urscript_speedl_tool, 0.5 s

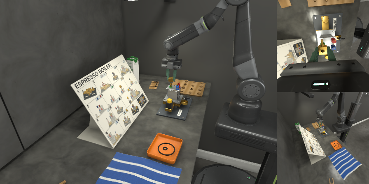R 180 469 1059, 0 100 0, 92 0 -38, 28. Base. Camera 664, -2 46 89, 100 4 0

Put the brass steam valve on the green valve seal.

speedl(in_tool([0.000, -0.001, 0.014, 0.00, 0.00, 0.00]), a=5)
rq_move(255)
set_base([0.000, 0.000, 0.000])
